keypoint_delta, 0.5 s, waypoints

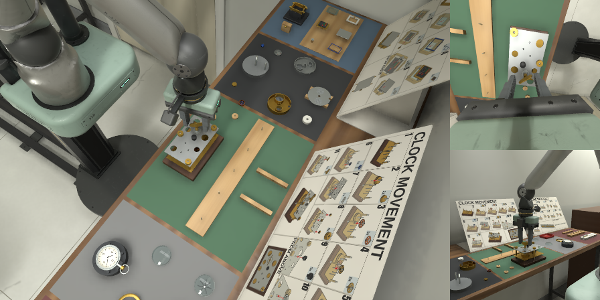R -61 638 397, 1 100 0, -94 1 33, 40. Base. Camera 1586, 1 89 46, 100 -1 0

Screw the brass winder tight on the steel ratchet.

R500500501488500558511500439 B500500500
